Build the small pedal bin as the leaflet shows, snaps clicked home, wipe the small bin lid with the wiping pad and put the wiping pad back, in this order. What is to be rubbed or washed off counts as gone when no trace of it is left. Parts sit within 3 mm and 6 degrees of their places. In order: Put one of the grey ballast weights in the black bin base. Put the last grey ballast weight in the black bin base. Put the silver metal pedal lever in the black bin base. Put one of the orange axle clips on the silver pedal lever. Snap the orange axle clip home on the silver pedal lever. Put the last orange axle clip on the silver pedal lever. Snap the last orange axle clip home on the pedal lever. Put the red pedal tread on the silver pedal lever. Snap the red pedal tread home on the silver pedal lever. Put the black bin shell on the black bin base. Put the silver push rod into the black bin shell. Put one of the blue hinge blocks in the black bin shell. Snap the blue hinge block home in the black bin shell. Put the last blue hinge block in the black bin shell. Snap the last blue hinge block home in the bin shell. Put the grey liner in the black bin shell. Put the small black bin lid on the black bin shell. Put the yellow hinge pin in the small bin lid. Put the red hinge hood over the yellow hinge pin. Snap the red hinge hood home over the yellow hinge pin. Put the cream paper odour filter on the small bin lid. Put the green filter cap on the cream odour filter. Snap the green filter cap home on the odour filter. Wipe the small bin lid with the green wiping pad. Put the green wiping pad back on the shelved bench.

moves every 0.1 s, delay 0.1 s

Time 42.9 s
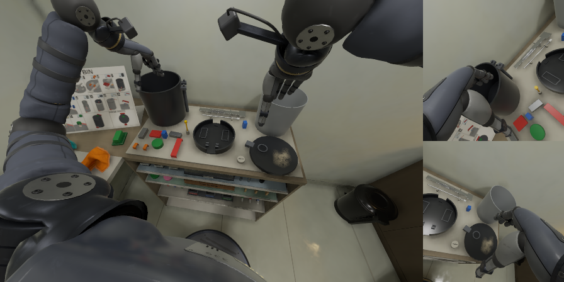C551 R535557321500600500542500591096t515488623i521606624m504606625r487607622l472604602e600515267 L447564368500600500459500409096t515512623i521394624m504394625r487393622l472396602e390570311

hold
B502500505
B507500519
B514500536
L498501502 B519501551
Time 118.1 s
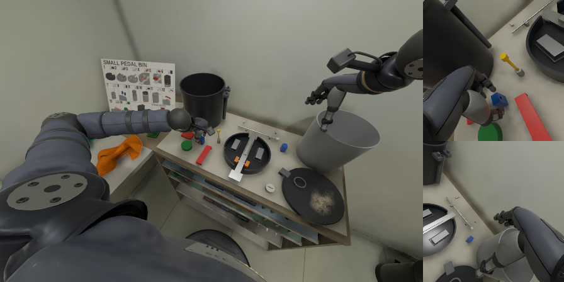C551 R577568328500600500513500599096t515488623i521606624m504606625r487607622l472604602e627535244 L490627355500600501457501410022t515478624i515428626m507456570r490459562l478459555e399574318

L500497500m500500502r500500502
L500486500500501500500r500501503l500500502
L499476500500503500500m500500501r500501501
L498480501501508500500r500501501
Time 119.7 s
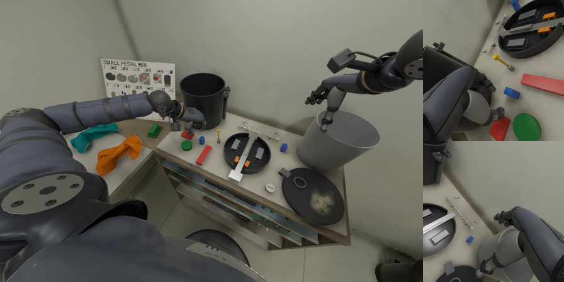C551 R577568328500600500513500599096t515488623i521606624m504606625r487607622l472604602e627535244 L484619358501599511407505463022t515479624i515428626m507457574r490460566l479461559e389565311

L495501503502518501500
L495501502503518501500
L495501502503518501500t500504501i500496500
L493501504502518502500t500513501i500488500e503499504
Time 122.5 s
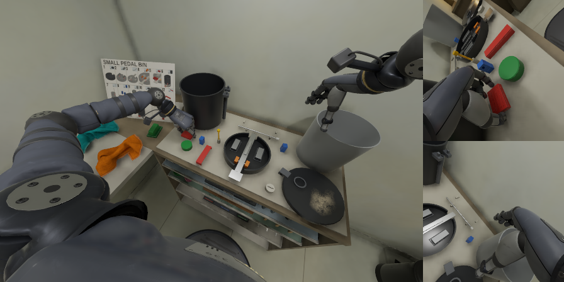C551 R577568328500600500513500599096t515488623i521606624m504606625r487607622l472604602e627535244 L471633367509598518411500545036t515487624i515416626m507456574r490460566l479461559e395571316

Lt500497500i500504500
Lt500497500i500505500
Lt500497500
Lt500497500
Lt501491499i501509499m500500497r500500498l500500498
Lt501486498i501514498r500500497l501500497
Lm500500497
Lt501484498i502515498m500500497r500500497l501499497
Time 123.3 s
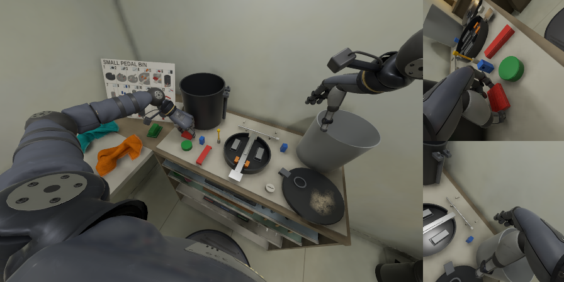C551 R577568328500600500513500599096t515488623i521606624m504606625r487607622l472604602e627535244 L471633367509598518411500545032t515485624i515419625m507456572r490460564l479461558e394571315

L500499500m500500497r500500497
L500492500m500500497l500500498
L500485500i501515498m500500497r500500497l500500498
L500482500
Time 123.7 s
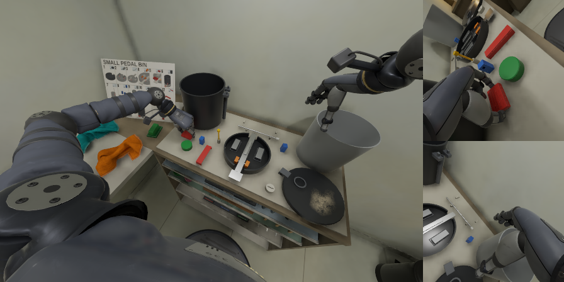C551 R577568328500600500513500599096t515488623i521606624m504606625r487607622l472604602e627535244 L471631367509598518411500545031t515485624i516420625m507456569r490460561l479460555e394570315

L500484499m500500497r500499497l500499498
L500491499
Lm500500497l500499498
Lm500499498r499499499
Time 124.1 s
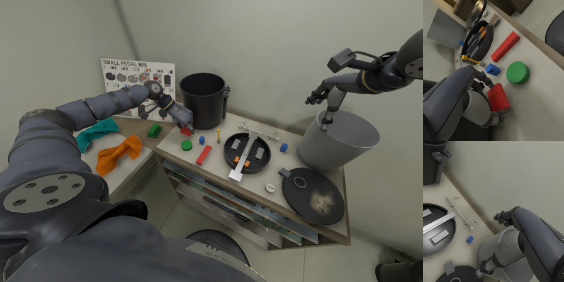C551 R577568328500600500513500599096t515488623i521606624m504606625r487607622l472604602e627535244 L471625367509598518411500545031t515485624i515420625m507456565r490460558l479460553e393569315

hold
L501500500
Ri499500500m500493500r500499500 Lm500499499r500499499l500499499
Ri497500500m500467494r500480501l501492504
Ri495500500m501444473r501448487l503463506
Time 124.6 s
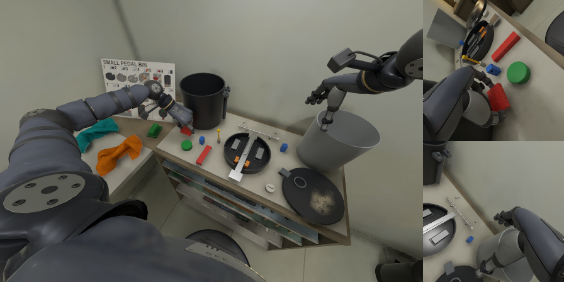C551 R577568328500600500513500599096t515488623i521606624m504602625r487606622l472604602e627535244 L471625367509598518411500545032t515485624i515420625m507455563r490458557l478458551e394569315

Ri495500500m502448456r502436457l507439486 Lr500498499
Rm502470460r502456447l507444457
Rm501491477r502484459l505472452
Rm501498492r501498485l501496470
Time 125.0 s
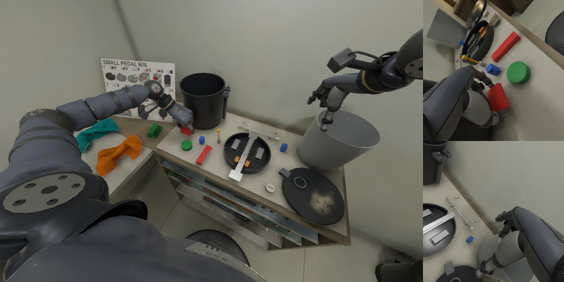C551 R577568328500600500513500599072t515488623i515605624m506545582r489540577l480539579e627535244 L471625367509598518411500545032t515485624i515420625m507455562r490457556l478458550e394569315

Rm500499494r500500498l500501493
Rr500500498l500500498
Rm500500497r500501497l500500498
Rl500500498
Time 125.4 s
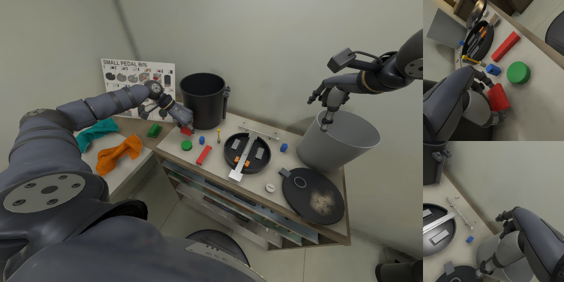C551 R577568328500600500513500599072t515488623i515605624m506543575r490540569l479539561e627535244 L471625367509598518411500545032t515485624i515420625m507455562r490457556l478458550e394569315

Rr500500498
hold
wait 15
R494511506500498502500t500505502i500489502 L509494490e499495500
R488523512501495505500t500512502i500483502 L520488478e498492500
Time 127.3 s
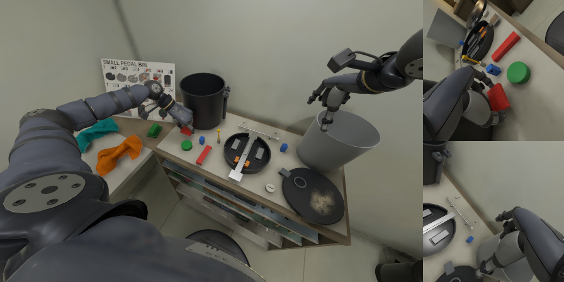C551 R576569329499600500512500599072t515488623i515605624m506543574r490540566l479539560e627535244 L472625366509598518411500545032t515485624i515420625m507455562r490457556l478458550e394569315

R484532517502493508500t500511501i500484501 L528484471
R482538520503492510500t500512500i500489500 L532481466
R480540521503492510500t500509500i500489500e498525511 L533481464
R479541521503492510500t500511500i500488500e496525512 L534483464500501500500
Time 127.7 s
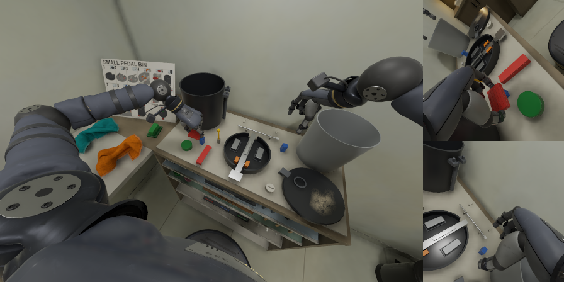C551 R568584337487599502501498600048t515502625i515586625m506543574r490540566l479539560e626544249 L484617353509598519411500545032t515485624i515420625m507455562r490457556l478458550e393566315

R479540521503492510500t500512500i500489500 L534486464
R480541521503492510500t500510500i500488500 L535491463500500500500
R480541522504492510500t500510500i500488500 L536498462
R480541522504492510500t500509500i500487500 L536503462500500500500
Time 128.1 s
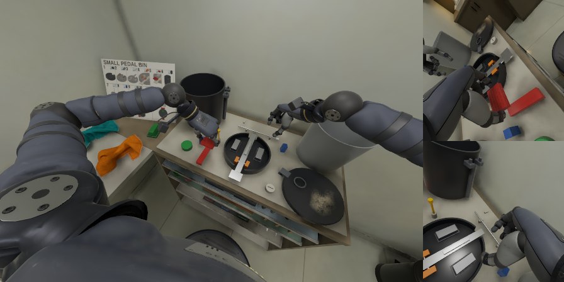C551 R558602346472596503489493599028t515514625i515572626m506543574r490540566l479539560e624556255 L500613336509598519411499546032t515485624i515420625m507455562r490457556l478458550e398567320

R481541520503492510500t500509500i500494500 L535508462
R482541518503493509500t500511500i500494500e485529512 L534512463t502484497
R488536513502495506500t500511500 L534514463
R495528506t500505499i501492498 L532515465
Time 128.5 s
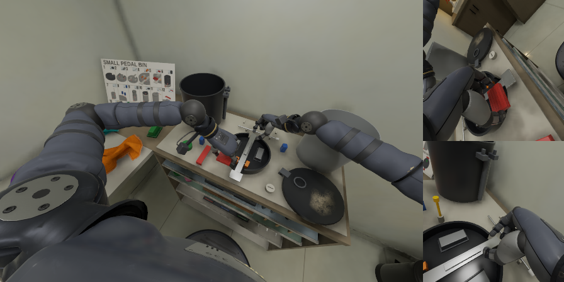C551 R549621355458591503479487597010t515528625i515561626m506543574r490540566l479539560e616573262 L517618317508598519411499546032t516484624i515420625m507455562r490457556l478458550e414574328

R499515502501500501500t501517494i503481492m500500497r500501498l500500498 L523518475
Rt500503499i500498499m499500500r500501500l500500499 L513521486
Rt501512497i501493498m500500498r500500498l500500499 L505514494
R499500500t501510498i501495499m500500497r500500497l501500497
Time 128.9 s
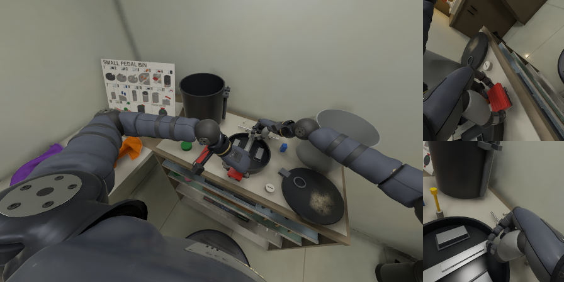C551 R549625356457590504479486597000t516536622i517551622m506543573r490541565l479539559e615575262 L524625310508598519411499546032t516484624i515420625m507455562r490457556l478458550e421580330

Rt502517493i503485493
Rt499494502i498510502m500500502r500500502l500500502
Ri498510503r500500502l500500503 L500500500
Rt499492503i498510503m500500502 L500505500501501501500
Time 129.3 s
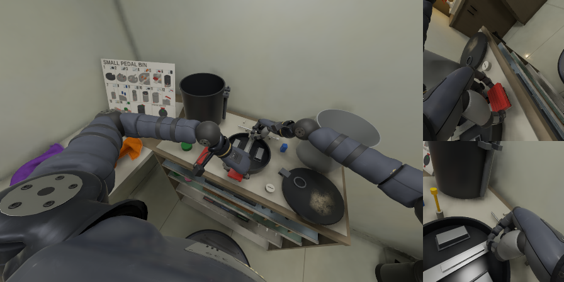C551 R549626356457590504479486597000t516539622i517553623m506543572r490540564l479539558e615575262 L524625310509598519411499546032t516484624i515420625m507455562r490457556l478458550e422581330

R500499500t500496501m500500501r500500501 L500510501e502500501
L501510501501501500500
L500508501
hold
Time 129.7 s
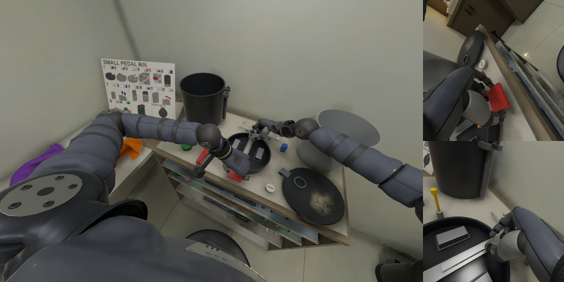C551 R549625356457590504479486597004t515533624i516560626m506544574r490540566l479539559e615575262 L524629310508598520412498547032t516484624i515420625m507455562r490457556l478458550e422581330

hold
L500500500
hold
R500501500 Lt500489499i500511499
R500504500 Lt500496500i500504500
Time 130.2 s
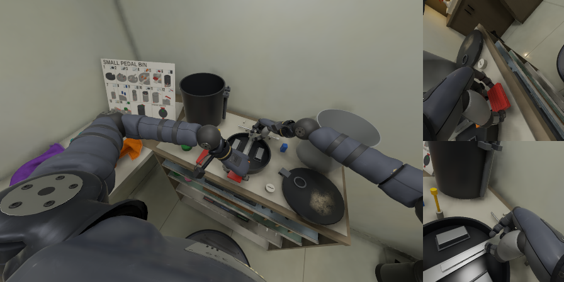C551 R549625356457590504479486597004t515533624i516561626m506544574r490540566l479539559e615575262 L524630311508598520412498547032t516484624i515420625m507455562r490457556l478458550e422582330

R500508500 Lt500501500i500499500
R500509500 Lt500502500i500498500
R500508499 L500498500t500503500i500497500
R500505499 L500491500t500504500i500496500
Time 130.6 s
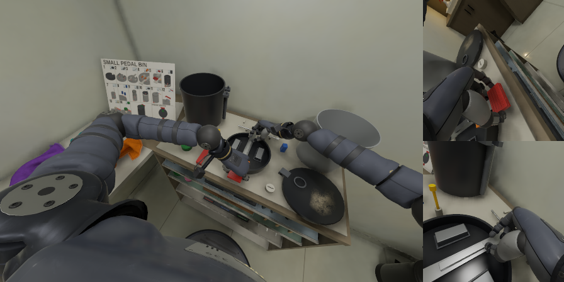C551 R549628356457590504479486597004t515534624i516561626m506544574r490540566l479539559e614577262 L524630310508598520412498547035t516486624i515418625m507455562r490457556l478458550e422582330

Rt499499501 L500484500498500501500t499505500i500496500m500501505r500502504l500502504
L501488502493500503500i500499500m500501506l500501503
L503496503488500505500r500502507l501502506
L503500503487500506500m500500506r500501504l500501502
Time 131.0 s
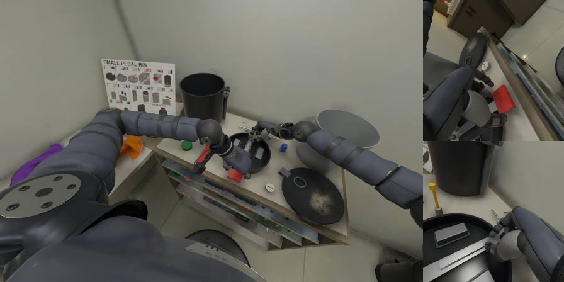C551 R549628356457590504479486597002t516535624i516561626m506544574r490540566l479539559e614577262 L524625311506599516412498547041t515491624i515414625m507456566r490458559l478459553e423580332

Rt498497501 L503500502489500505500m500500505r500500502l501502503
L501500502493500502500m500501505r500500502l501501503
Rt497497501 L500500501
Lr500500502
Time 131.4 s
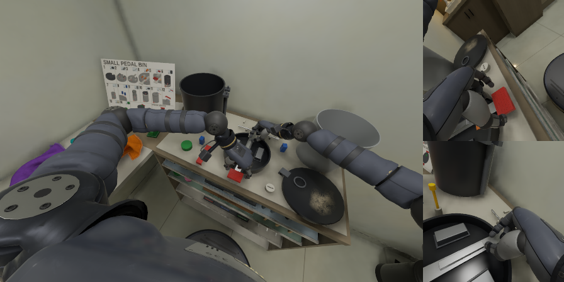C551 R549628356457590504479486597003t516535624i516561626m506544574r490540566l479539559e614577262 L525625311500600500412500547041t515492624i515415625m507456573r490459563l479461558e426580332

Rt497496501 Lt500496500i500504500r500501502l500500502
Lt500495500i500505500r500501502
Li500505500
Lt500496500i500505500
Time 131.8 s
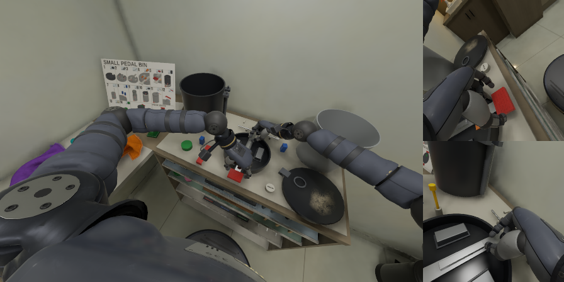C551 R549628356457590504479486597003t516535625i516561626m506544574r490540566l479539559e614577262 L525625311500600500412500547037t515490624i515418625m507457574r490460565l479462560e426580332

Rt497495500 Lt500497500i500505500
Lt500497500i500505500
Lt500496500i500505500
Lt500496500i500505500
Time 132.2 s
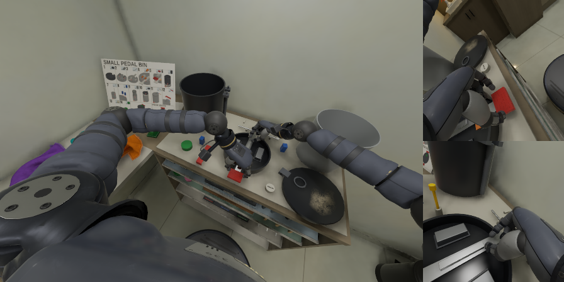C551 R549628356457590504479486597003t516534624i516561626m506544574r490540566l479539559e614577262 L525625311500600500412500547030t515486624i515424625m507457574r490460566l479461560e426580332

Lt500496500i500505500
Rt496495501 Lt500496500i500505500
Lt500496500i500505500
Lt500496500i500505500
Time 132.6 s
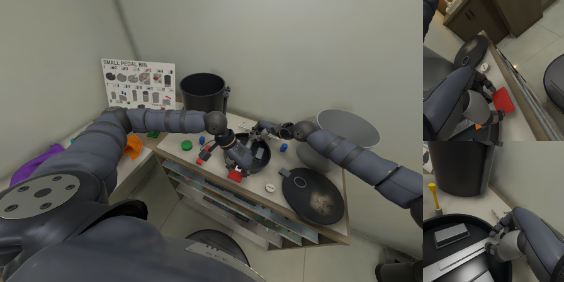C551 R549628356457590504479486597004t515534624i516561626m506544574r490540566l479539559e614577262 L525625311500600500412500547023t515481624i515429625m507457574r490460566l479461560e426580332

Lt500496500i500505500
R500505499t496495502 Lt500496500i500505500
Lt500496500i500506500
Lt500495500i500506500
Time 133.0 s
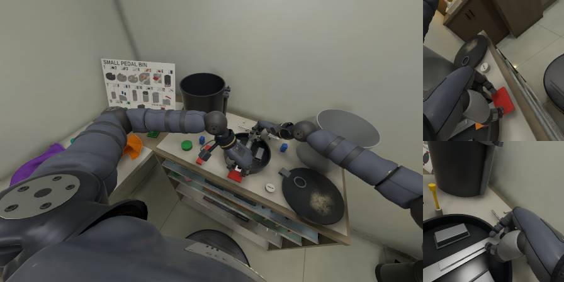C551 R549628356457590504479486597004t515534624i516561626m506544574r490540566l479539559e614577262 L525625311500600500412500547015t515476624i515436626m507457574r490460566l479461560e426580332

Lt500495500i501506500
Lt500495500i501505500
Lt500495500
Lt500495500
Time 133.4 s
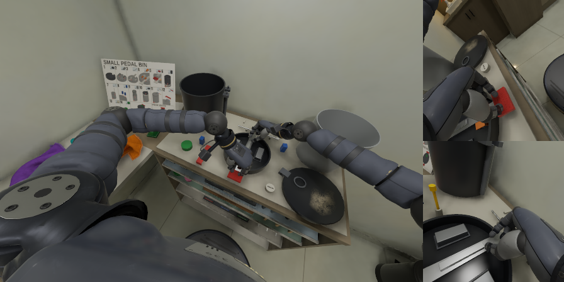C551 R549628356457590504479486597003t515534625i516561626m506544574r490540566l479539559e614577262 L525625311500600500412500547006t515471624i516442626m507457574r490460566l479461560e426580332

Rt497494500 Lt500495500
Lt500495500
Lt500499500i500502500
Lt500495498i501506498m500500499r500500499l500499499
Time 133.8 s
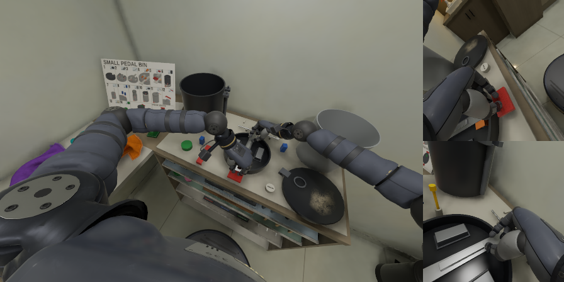C551 R549628356457590504479486597004t515534624i516561626m506544574r490540566l479539559e614577262 L525625311500600500412500547000t515465624i516444626m507457574r490460566l479461560e426580332

Lt500498500i499500500m500500501r499500500l500499500
L500504501i500499500r499500500
L500508501r500500501
R500507499 L500510500i500499500
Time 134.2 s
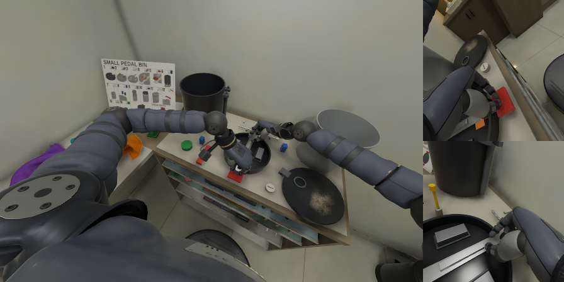C551 R549628356457590504479486597004t515533624i516561626m506544574r490540566l479539559e614577262 L525626311500600500412500547000t515462624i516445625m507457574r489460566l478461560e426580332

R500509499 L500509500
R500511499t497494502 L500512500500500501500
R501513500 L500516501i500499500
R501515500 L499519501t499499500
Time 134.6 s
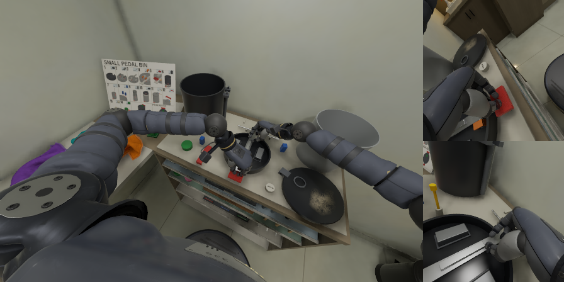C551 R549628357457590504479485597002t515535623i516561626m506544574r490540566l479539559e614578263 L525627311501600500412500547000t515463624i516445625m507457575r490460566l478461560e427581333

R501515500t495490502 L498521501
R501510500 L498521502i500499501
R500505501t494487502
R500498501t493486503 Lt499497499i500501500m500500499r500500499l500500499
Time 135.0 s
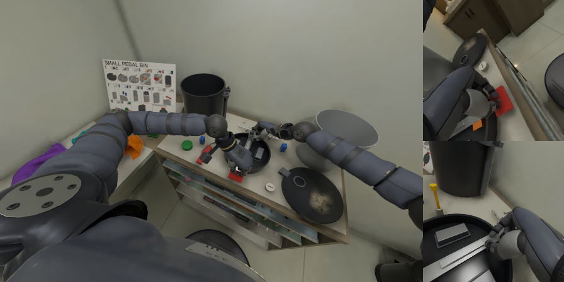C551 R549628357457590505479485597000t517538623i516561626m506544574r490540566l479539559e615578264 L526628312500600501412500547000t516462624i516444625m507457575r490460566l479461560e427582333

R501494501t493486503e503491500 L498515502t500492498i501506498m500500497r500500497l500500498
R501498500t493486503 L499503502t500493498l501500497
R501501501t496493501 L499490502t500495499i501505499m500500497r500500497
Rt503506499 L500479501t500504501i500498501m500500502r500500502l500500501
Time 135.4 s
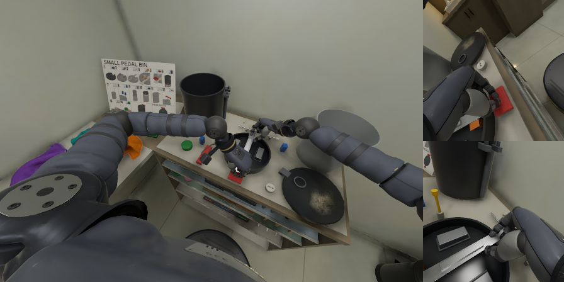C551 R549624356457590504479486597012t511525626i516560626m506544574r490540566l479539559e615574262 L525629311500600500412500547000t515458623i516446625m507457572r490460564l478460558e427582332

Rt504509498 L500477499r500500502
Rt504508498 L500486499
Lr500500501
L500500500
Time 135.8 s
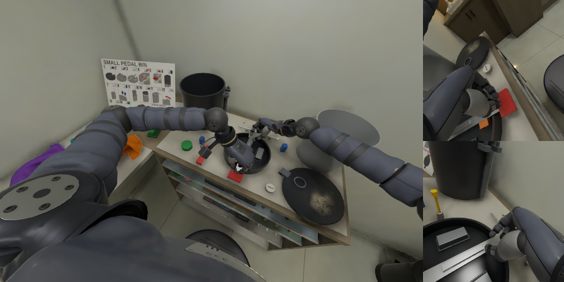C551 R549624356457590504479486597005t514532625i516561626m506544574r490540566l479539559e615574262 L525622311499600500412499547000t515462624i516445626m507457574r490460565l478461559e427579333

hold
R500499499 L500499500
R500493499 L500493500
R500487500 L500488500
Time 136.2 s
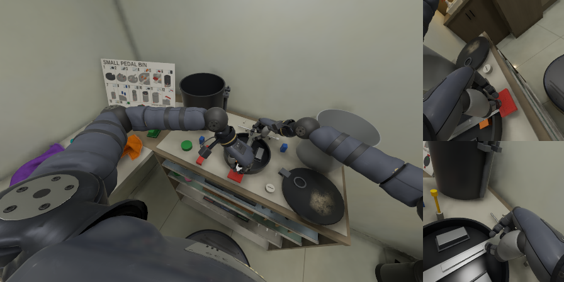C551 R549624356457590504479486597004t515533624i516561626m506544574r490540566l479539559e615574262 L525621311499600500412500547000t515462624i516444626m507457574r490460566l478460559e427579333

R500490500 L500491500
hold
hold
hold
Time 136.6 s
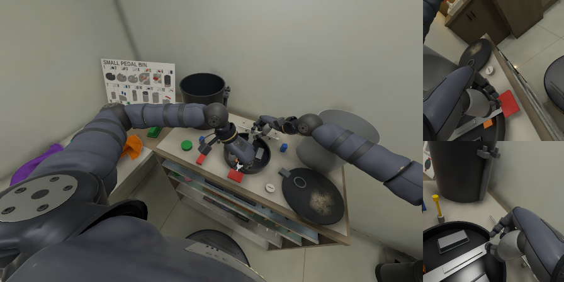C551 R549621356457590504479486597004t515533624i516561626m506544574r490540566l479539559e616573262 L525618311499600500412500547000t515462624i516444626m507457574r490460566l478460559e427577333

Rt500499501i500503501m500500501
Rt500489502i500514502m500500510r500499505l500500501
Rt500474502i500528502m498514534r499501525l501498514
Rt500462500i503537499m497544548r497525550l499510538
Rt500464497i505532496m498558539r496556551l494542547
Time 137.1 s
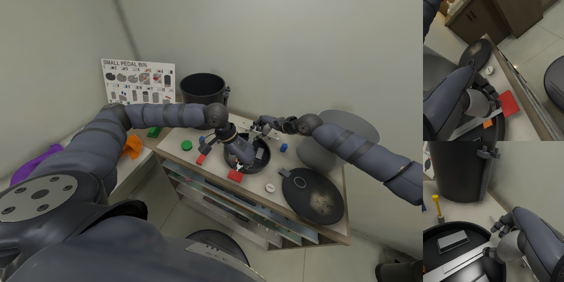C551 R549621356457590504479486597032t515517627i516580628m505547596r490538581l480537567e616573262 L525618311499600500412500547000t515462624i516444626m507457574r490460566l478460559e427577333

Ri505519496m500544518r498558531l491562530
Rm501527502r500541508l494553508
Rr501521498l498529494
Rr500511498l501511495
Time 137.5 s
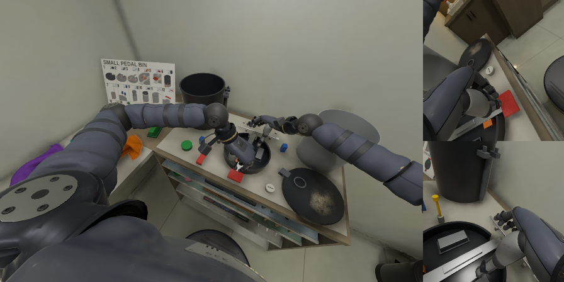C551 R549621356457590504479486597096t515488623i521606624m504602625r487598623l471597606e616573262 L525618311499600500412500547000t515462624i516444626m507457574r490460566l478460559e427577333

Rl500506497
R495494501501500499500t500513501i500492501m500490500r500492499l500495503 L494497504500499500500
R487484504503500497500t500516501i500488501m500487500r500488500l500493504 L482492510500497500500
R478475507505500496500t500515501i500488501m500487500r500488500 L469487517500496500500e467485491
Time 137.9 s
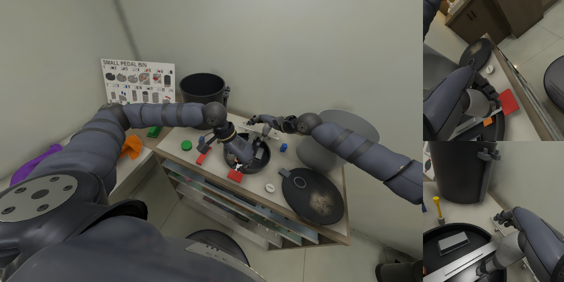C551 R547619356458591505479485597092t515494624i521601625m504601625r487601622l472601604e615572262 L523617312499600500411499546000t515462624i516444626m507457574r490460566l478460559e425577333

R472467508506501495500t500512500i500488500m500488500r500488500l501491504 L461484522500495500500e459483486
R469463509507501494500t500514500i500488500m500488500r500488500l501490503 L458483524500494500500e457484481
R469463509507501494500t500513500i500489500m500488500r500488500l500489502 L457483523500495500500e458483478
R469464509507501494500t500505500i500489500m500489500r500489500l500488501 L458483524500495500500
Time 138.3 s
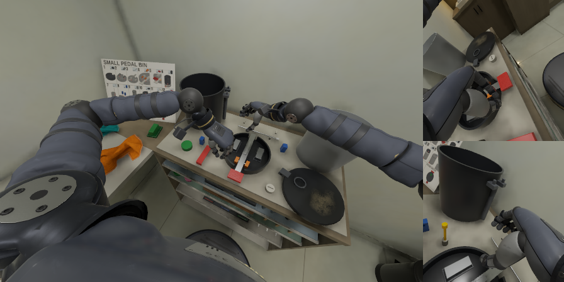C551 R536604361466593514478478595059t515512624i521585625m504585625r487586621l473589609e612565269 L506610322500600500408500539000t515462624i516444626m507457574r490460566l478460559e409570327

R468464510507501494500t500503500i500495500m500495500r500495500l500495500 L458483525500494501500
R466466511507501494500i500495500m500496500r500496500l500495500 L457483525500494501500
R464469511508501494500t500509499i500496500 L457482524500495500500
R461472511508501494500t500501500i500498500 L458482524500495500500
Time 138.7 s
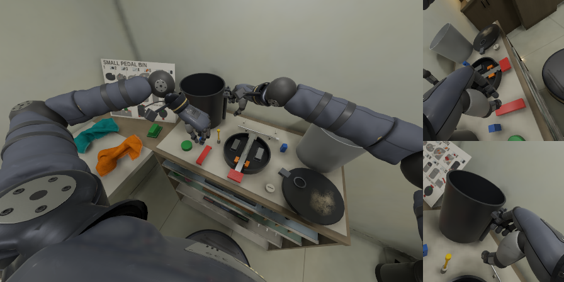C551 R521589366475594524477470593046t515516624i521577625m504577625r487578622l473580609e602557278 L487602333500600500405500531000t515462624i516444626m507457574r490460566l478460559e393563316

R460474512507501494500t501508499i500495499m500497500e466481519 L458483524500494501500
R459476513507500494500t500497500i500501500m499500500e464481517 L458483524500494501500
R459478513508500494500m500501500e459485517 L458483524500495500500
R465488511506501496500e464492513 L458483524500495500500
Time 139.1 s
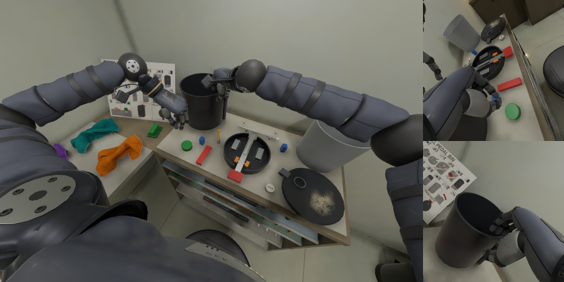C551 R501576373485592536474461588041t515520624i521575625m504576625r487577622l472579609e582548288 L465593345500600500402500521000t515462624i516444626m507457574r490460566l478460559e383556304

R476502507504501497500m500501500e477500507 L458482525500494501500
R488509504 L463484522500495501500
R497506502501500500500 L471487517500496501500
R501502500501500500500 L482492511
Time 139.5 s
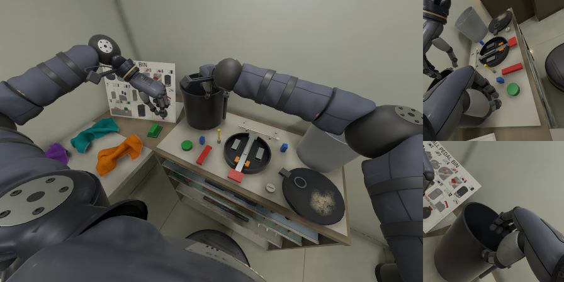C551 R495577375488591540474459587044t515518624i521576625m504576625r487577622l472579609e576548290 L450587354500600500401500514000t515462624i516444626m507457574r490460566l478460559e381554300

L493497504500499500500
L499499500
hold
hold
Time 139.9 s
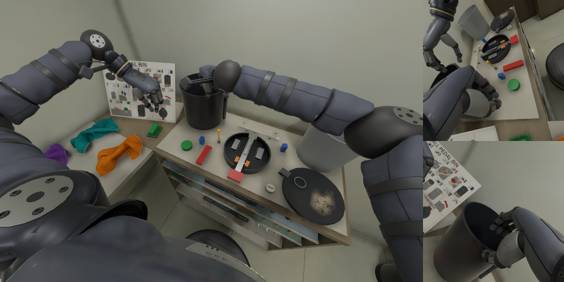C551 R495578375488591540474458587044t515518624i521576625m504576625r487577622l472579609e575549290 L447585356500600500401500513000t515462624i516444626m507457574r490460566l478460559e380554300

R500508500
R500517499
R500519499
R501518500
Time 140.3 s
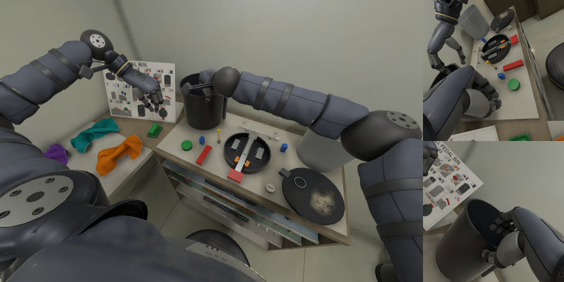C551 R495583375488591540474458587044t515518624i521576625m504576625r487577622l472579609e576552291 L447585356500600500401500513000t515462624i516444626m507457574r490460566l478460559e380554300

R500515499
R500512499
R500507499
hold
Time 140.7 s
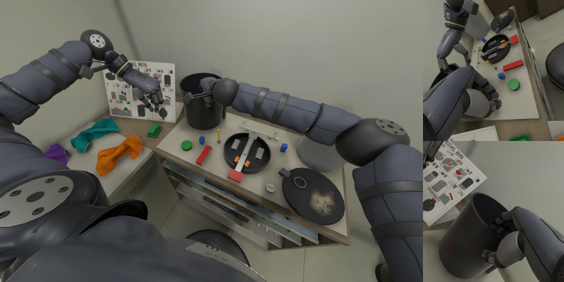C551 R495589375488591540474458587044t515518624i521576625m504576625r487577622l472579609e576556290 L447585356500600500401500513000t515462624i516444626m507457574r490460566l478460559e380554300

R500500500
Rt500504500i500495500m500496500r500496500l500496500
Rm500495500r500495500
Ri500495500r500495500l500495500
Rt500504500i500494500m500495500r500495500l500495500
